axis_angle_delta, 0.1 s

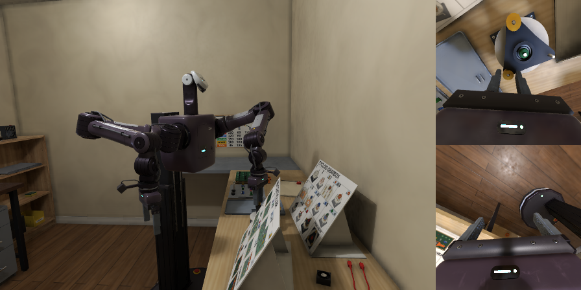R 162 -466 145, 0 0 -100, -84 55 0, 110. L 405 -25 104, 0 0 -100, -17 -99 0, 31. Base. Camera 753 -1120 545, -44 88 -15, 90 44 -3

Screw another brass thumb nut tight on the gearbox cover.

right position: 0.0 0.0 0.0
left position: 0.0 0.0 0.0; rotation: 0.00 0.00 1.00 26.5
base: 0.0 0.0 0.0
